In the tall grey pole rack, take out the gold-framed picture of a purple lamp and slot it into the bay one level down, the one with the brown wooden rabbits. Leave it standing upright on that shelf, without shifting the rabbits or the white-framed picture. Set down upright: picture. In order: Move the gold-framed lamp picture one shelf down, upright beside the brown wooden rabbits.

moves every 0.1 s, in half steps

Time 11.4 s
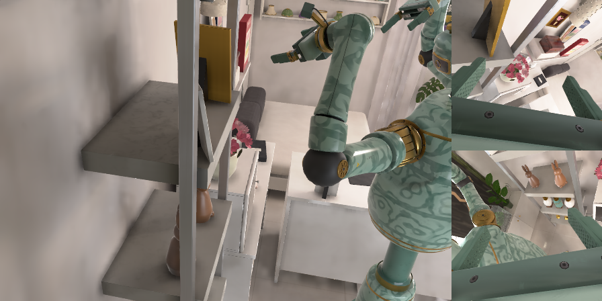C530 R638576579429554455468532589110e698611629 L544576514451541577567461563110e558615435

hold
L491500505497496499500
L477500513493492498460
L461500521489484498460
L447498530484478497465
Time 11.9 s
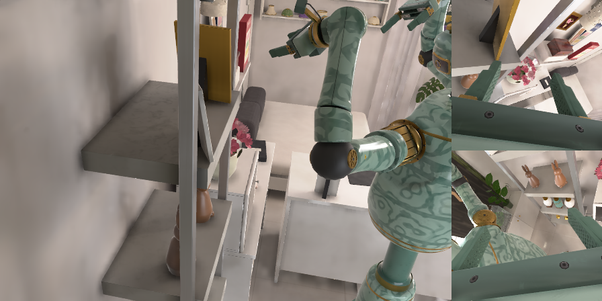C530 R637576579429554455468532589110e698611629 L537576517446546570561464571057e562609434

L438500535480474499500
L437500538480472499500
L437500536480472499500
L438500535480472499500
L445500529482476498500
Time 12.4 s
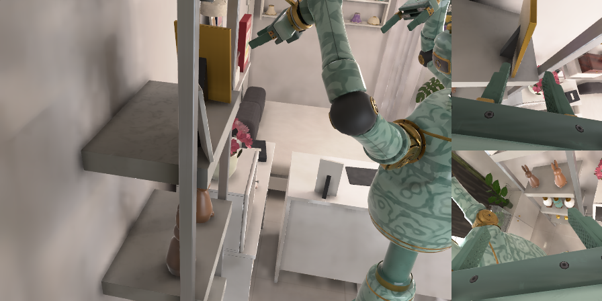C530 R637576579429554455468532589110e698611629 L521577527433559545541478589046e569586441

L457500522485482499500
L473498512492488501500
hold
hold
hold
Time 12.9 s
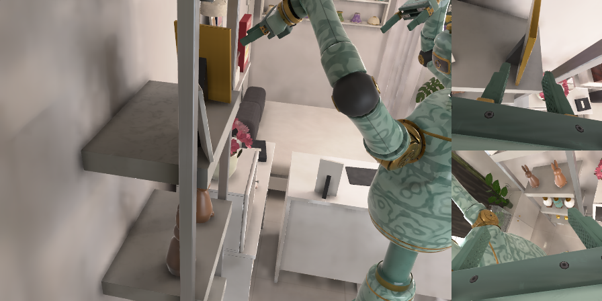C530 R637576579429554455468532589110e698611629 L516576529430561537535483592046e571579448

hold
L501500502
L497502503
L488508507
L474514510
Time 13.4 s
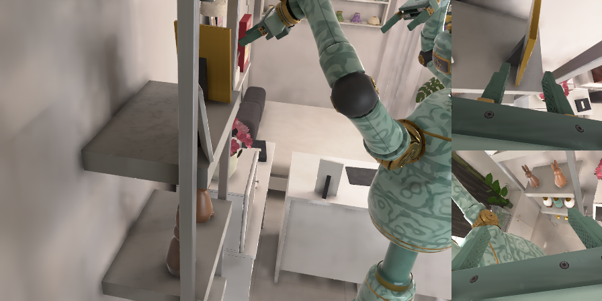C530 R638576579429554455468532589110e698611629 L515578530430561537535483592046e570579448

L463522516
L454528519500498500500
L451530522
L451530524e472514523
L455528523e474514522
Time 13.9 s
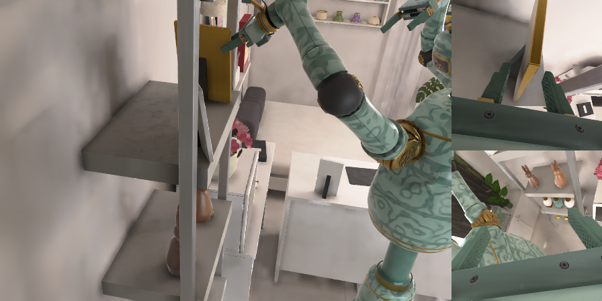C530 R637576579429554455468532589110e698611629 L502585536430561537534483593046e564581453

L462524518e479510518
L471516513e486506514
L481510507
L492506503
L498500501
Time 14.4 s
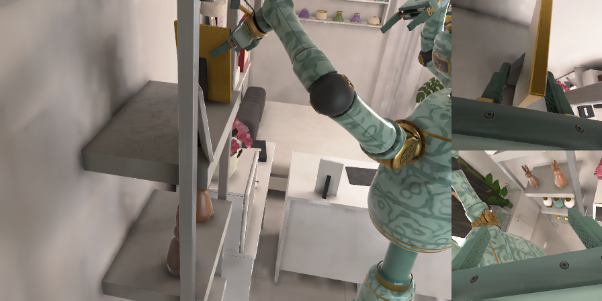C530 R637576579429554455468532589110e698611629 L496589538430561537534483593046e561583456

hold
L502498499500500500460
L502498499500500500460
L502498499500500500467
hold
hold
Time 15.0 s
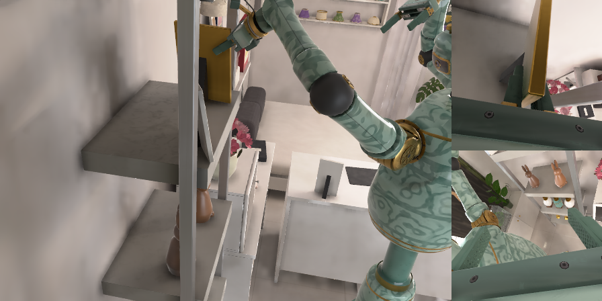C530 R637576579429554455468532589110e698611629 L496589539430561537534483593012e561583456

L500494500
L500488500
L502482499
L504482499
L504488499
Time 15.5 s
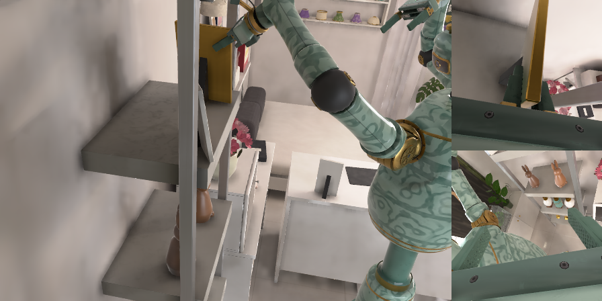C530 R637576579429554455468532589110e698611629 L496586539430561537534483593013e562582457

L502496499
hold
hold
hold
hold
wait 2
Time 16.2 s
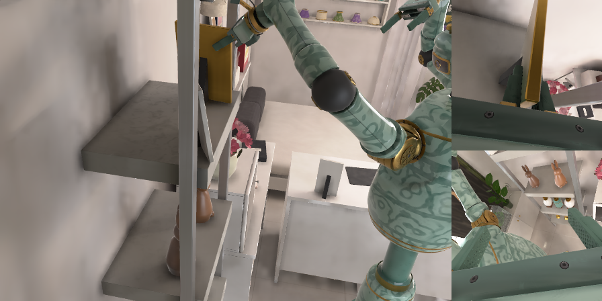C530 R637576579429554455468532589110e698611629 L496586539430561537534483593014e562581458

hold
hold
hold
L500504500500500500510
L500510500
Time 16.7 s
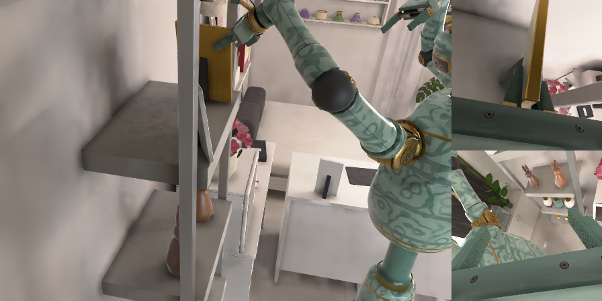C530 R637576579429554455468532589110e698611629 L497586539430561537534483593021e562581457

L499514498
L499514498
hold
L502502499
hold
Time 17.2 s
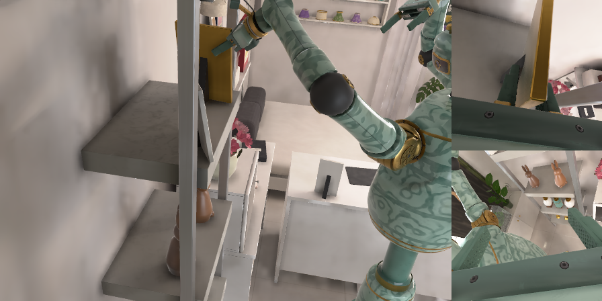C530 R637576579429554455468532589110e698611629 L496589538430561537534483593022e561583456

L503498501500500500478
hold
hold
L499500498
L499496498
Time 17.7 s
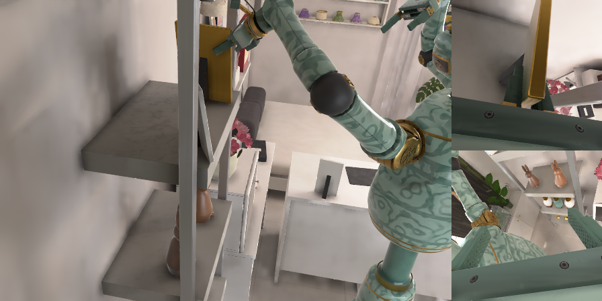C530 R637576579429554455468532589110e698611629 L496589539430561537534483592012e561583456

L499492498
L502486499
L503482501
L502484499
R504498499 L504490499
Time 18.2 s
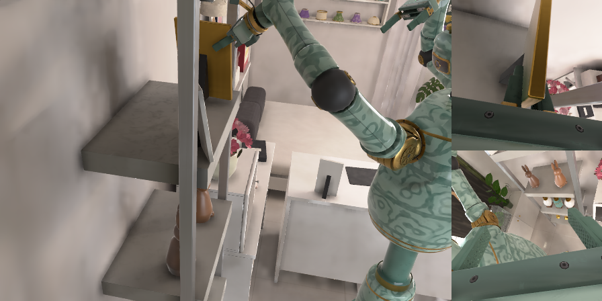C530 R637576579429554455468532589110e698611629 L496586539430561537534483593012e562581458

hold
L502496499
hold
hold
L502498499
L502498499501500502500
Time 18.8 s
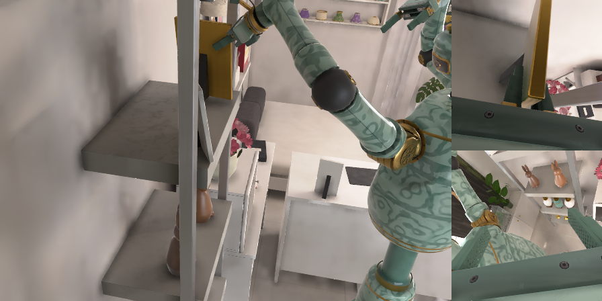C530 R637576579429554455468532589110e698611629 L496586539430561537534483593012e562581458

L503498497
hold
hold
R502500499 L502496499
hold
L504496499
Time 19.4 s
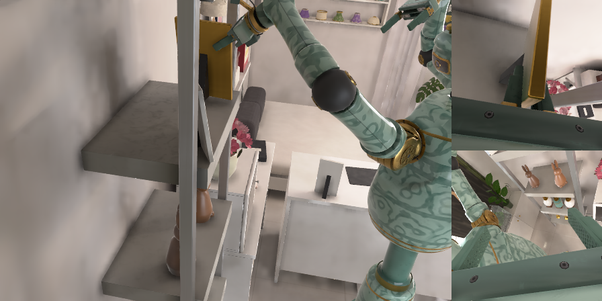C530 R637576579429554455468532589110e698611629 L497586538430561537534483593012e562581457

L513494495
L526492488501502502500
L534490483
L541490479
L547490476500502500500
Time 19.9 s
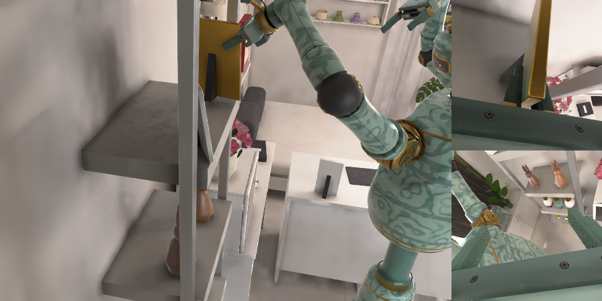C530 R637576579429554455468532589110e698611629 L504584535430561537535483592012e564581453

L551488475
L558486472500502500500e514508467
L567486467501504502500
L577488461
L584490456500504500500
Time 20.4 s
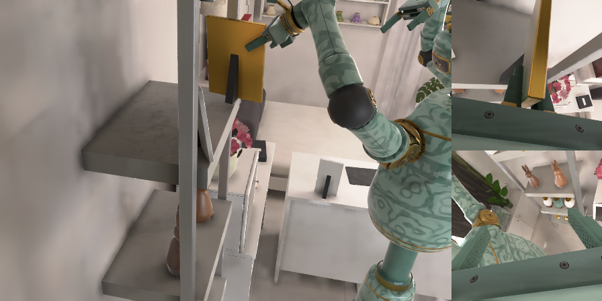C530 R637576579429554455468532589110e698611629 L521581526431560539537484591012e569584444

L591492452500504500500
L592500449
L589518446
L583534446
L571550449502498499500
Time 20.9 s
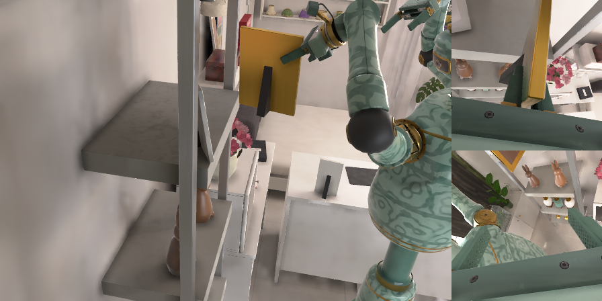C530 R638576579429554455468532589110e698611629 L543586513431560540539484591012e576591431

L561558452501496497500e504556464
L546556462499496498500
L531544474500496500500
L517524487
hold
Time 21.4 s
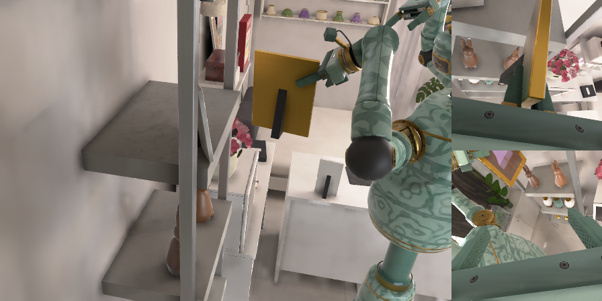C530 R637576579429554455468532589110e698611629 L552597505430560539536483592012e577602424

L502500499
L502498499
hold
R502504499 L502502499
R502512499e516508503 L502510499e511506496
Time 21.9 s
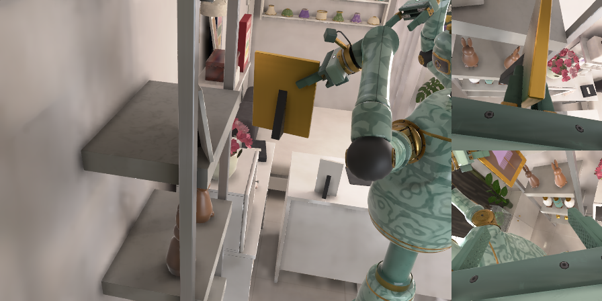C530 R638577579429554455468532589110e698611629 L552598505430561539536483592012e577602424

R500524500e522514503 L502522499e517516494
R503532501e522524503 L502530499e517524494
R503540501e520532503 L502538499e511532496
R500542500e516534503 L500540500e509534497
R500538500e511532500 L500536500e510532498
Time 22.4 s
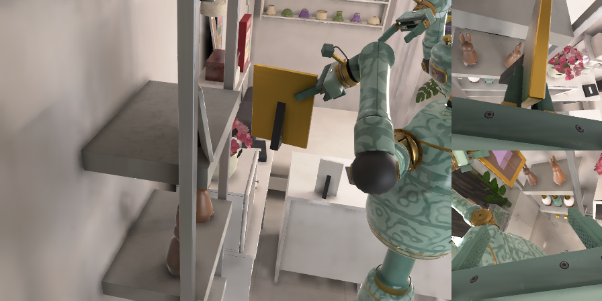C530 R637587579429554455468532589110e704618630 L552607505430561538536483592012e580609422

R500534500e510532498 L499534498e510532498
R502536499e508534499 L502536499e508534499
R504538499e509536501 L502538499e506536500
R502538499e508534499 L502536499e506534500
R500536500e506534500 L502534499e506534500
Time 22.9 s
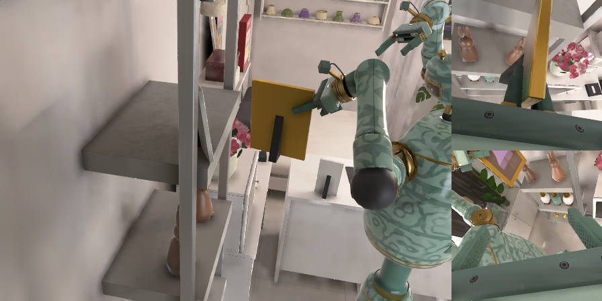C530 R637597579429555455468532589110e706626630 L552617505430561538536483592012e582619422

R500536500e506534500 L502534499e506534500
R500536500e506534500 L502534499e506534500
R502538499e506536500 L502536499e506534500
R503534501e506534500 L502534499e506534500
R503536501e506534500 L500534500e506534500
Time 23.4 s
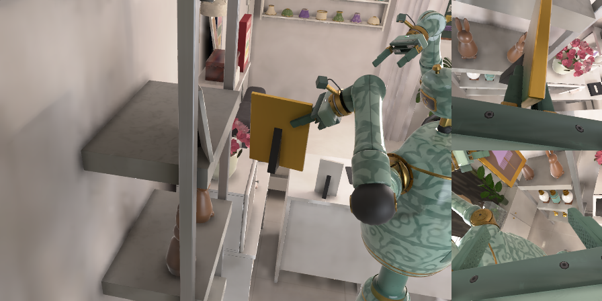C530 R637606579429554455468532589110e707636630 L552627505430561538536483592012e584628421

R500536500e504534501 L500534500e506534500
R500538500e504536501 L500536500e504536501
R500538500e504536501 L501536497e504536501
R502534499e504534501 L502534499e506534500
R502532499e504532501 L502532499e506532500
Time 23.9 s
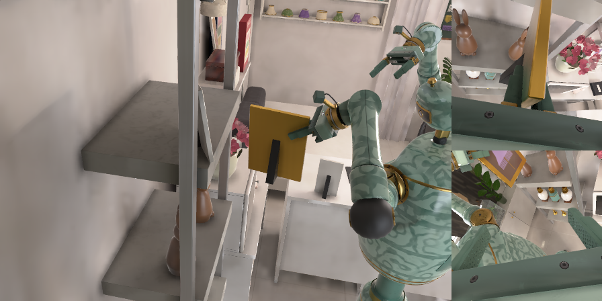C530 R637616579429554455468532589110e709645630 L552637505431561538536483592012e585637421

R502532499e504532499 L502530499e505530502
R500536500e504534501 L500534500e504534501
R500536500e504534501 L500534500e504534501
R500534500e504534501 L500534500e504532501
R502532499e504532501 L502530499e507530502
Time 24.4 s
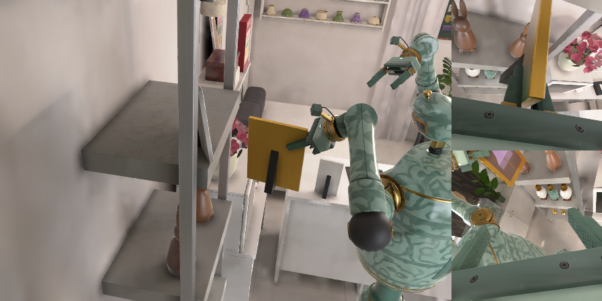C530 R637625579429554455468532589110e710653631 L552646505430561538536483592012e586646421

R503532501e504532501 L502532499e507532502
R503534501e504534501 L502532499e507534502
R500536500e504534501 L502536499e507536502
R500538500e504534501 L500536500e507536502
R500534500e504532501 L499532498e509534501
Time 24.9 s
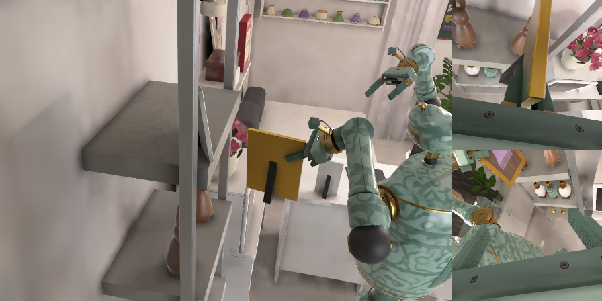C530 R637635580429555455468532589110e711662631 L552655505430561538536483592012e588655421

R502528499e504528499 L501526497e511530502
R504518499e503520497 L504516499e514522503
Re503506497 L502506499
hold
hold
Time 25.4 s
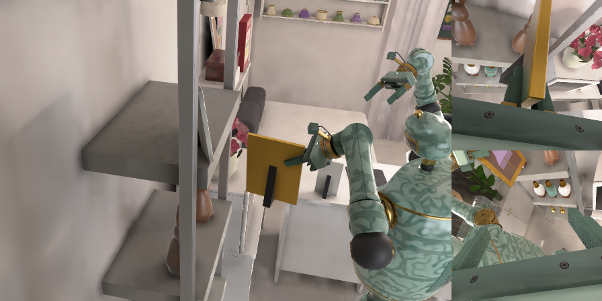C530 R638638579429555455468532589110e711665630 L552658505430561539536483592012e590660421

R499502498
hold
hold
L491508499
L475518501500498500500
L453534500500496500500
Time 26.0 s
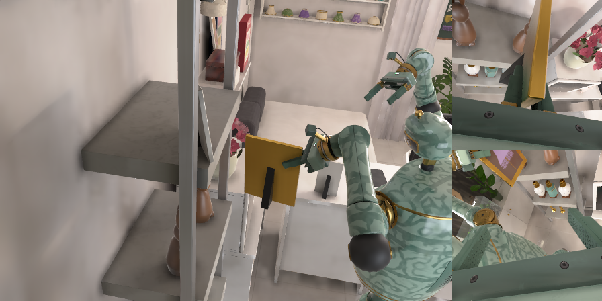C530 R638638579429554455468532589110e711665630 L550660505430561538536483592012e589662421

L436546500501494502500
L423556500499492503500
L416560499498490501500
L416562499500488500500
L416562499500486500500
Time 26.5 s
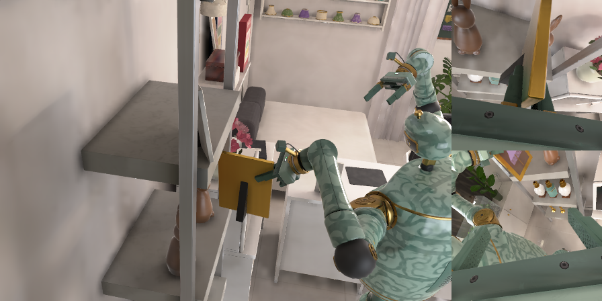C530 R637638579429555455468532589110e711665630 L530675505428561533529483594012e582668421

L418562498500486500500
L419560500500488500500
L427554503501490502500
L434550505501492502500
L440542505500494500500
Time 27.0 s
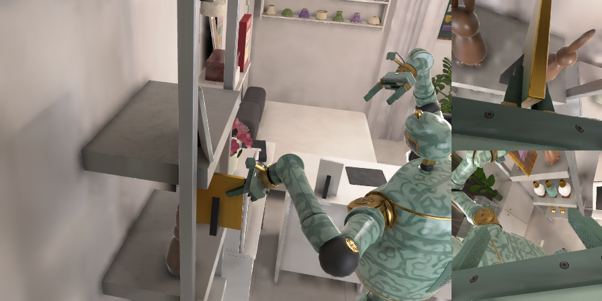C530 R637638579429555455468532589110e711665630 L509690506425561525519483597012e574671425

L444538505500496500500
L447530507
L451522505
L453514506500498500500
L457508505
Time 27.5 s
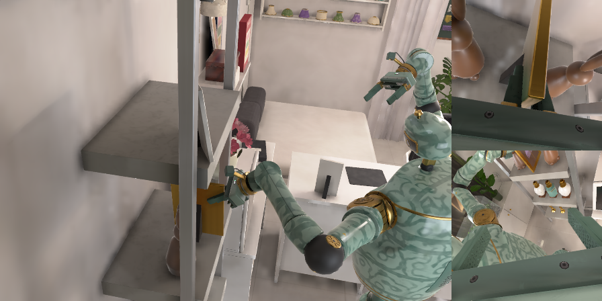C530 R637638579429555455468532589110e711666630 L495698508425561524517483597012e566674429

L462504506
L466500506
L470500505
L472504504
L478508504
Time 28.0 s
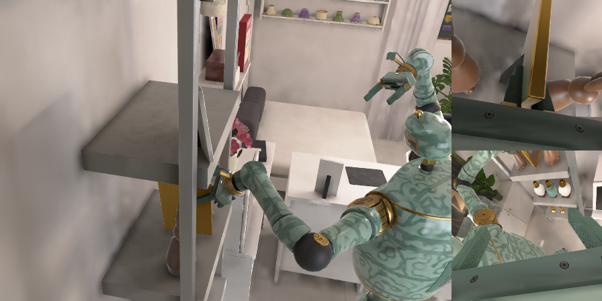C530 R637638579429555455468532589110e711666630 L486700509425561523517483597012e561676433

L484510504
L492506501
hold
L502498499
hold
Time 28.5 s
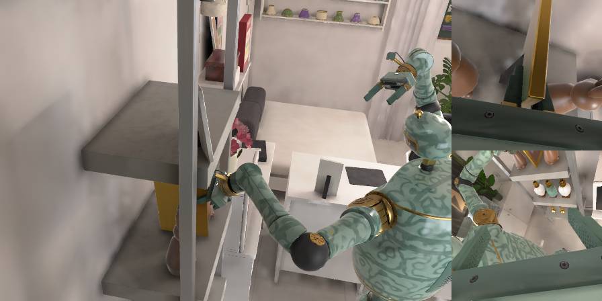C530 R637638579429555455468532589110e711666630 L484702510425561523517483597012e560677434

L502498499499500503500
L502500499
L502504499501500502500
L502506499
L502504499
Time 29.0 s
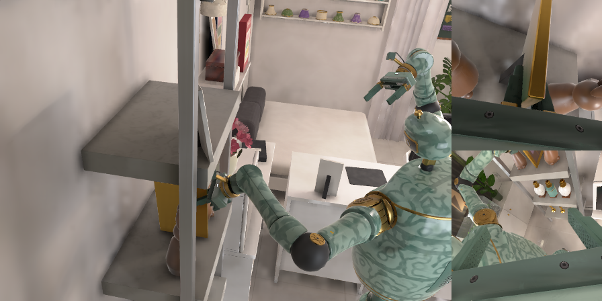C530 R637638579429555455468532589110e711666630 L484703510424561523517484597012e560677434

L502504499
L500504500
L502506499
L502498499
hold
